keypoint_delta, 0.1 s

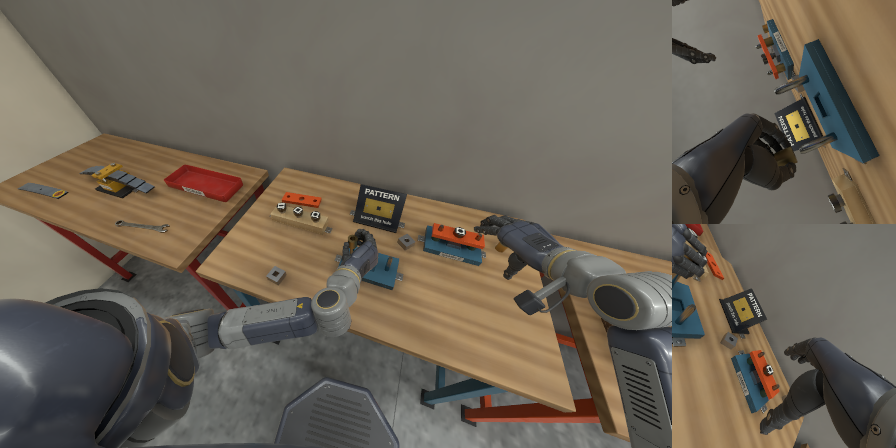R 362 431 294, 14 91 40, -31 -34 89, 96, tips 15 -12 123, 21 106 124, 4 106 125, -13 107 122, -28 104 102. L 46 509 370, -27 33 90, -96 2 -29, 21, tips 16 -31 124, 21 -66 125, 4 -66 125, -13 -62 121, -28 -64 109. Base. Camera 619, 0 75 66, 100 0 0

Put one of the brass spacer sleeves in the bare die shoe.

R500500500 L503508498514492506486492498t501484495i499511497m500506498r500500500l500500500 B500500500
